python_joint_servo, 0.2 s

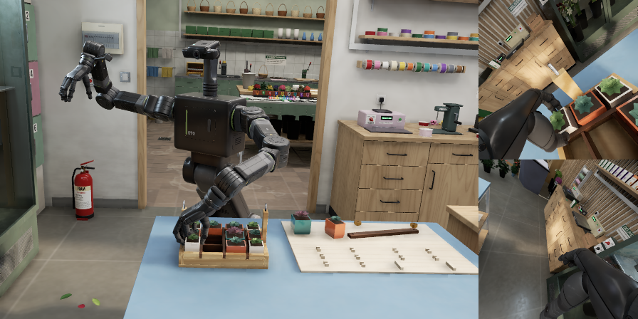R joints 123 87 -70 110 -85 103 -157, 327 -439 409, 0 0 -100, 100 0 0, 96, tips 15 -12 123, 21 106 124, 4 106 125, -13 107 122, -28 104 102. L joints 78 43 -82 50 116 -64 -63, 603 321 73, -1 0 -100, -51 86 0, 40, tips 15 -19 124, 24 -74 126, 7 -74 125, -10 -42 57, -22 -42 52. Torso joints 325. Base. Camera 1631 989 657, -86 -44 -26, -46 88 5
right.servo_j([2.143, 1.522, -1.229, 1.916, -1.492, 1.804, -2.738])
right.gripper.move(0.096)
right.move_thumb(0.015, -0.012, 0.123)
right.move_index(0.021, 0.106, 0.124)
right.move_middle(0.004, 0.106, 0.125)
right.move_ring(-0.013, 0.107, 0.122)
right.move_little(-0.028, 0.104, 0.102)
left.servo_j([1.369, 0.753, -1.424, 0.866, 2.025, -1.115, -1.094])
left.gripper.move(0.040)
left.move_thumb(0.015, -0.019, 0.124)
left.move_index(0.024, -0.074, 0.126)
left.move_middle(0.007, -0.074, 0.125)
left.move_ring(-0.010, -0.042, 0.057)
left.move_little(-0.022, -0.042, 0.052)
torso.move(0.325)
base.move(0.000, 0.000, 0.000)

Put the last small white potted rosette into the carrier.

left.servo_j([1.358, 0.748, -1.420, 0.856, 2.024, -1.110, -1.105])
left.gripper.move(0.025)
left.move_thumb(0.015, -0.026, 0.123)
left.move_index(0.024, -0.069, 0.124)
left.move_middle(0.007, -0.071, 0.124)
left.move_ring(-0.011, -0.042, 0.057)
left.move_little(-0.021, -0.041, 0.053)
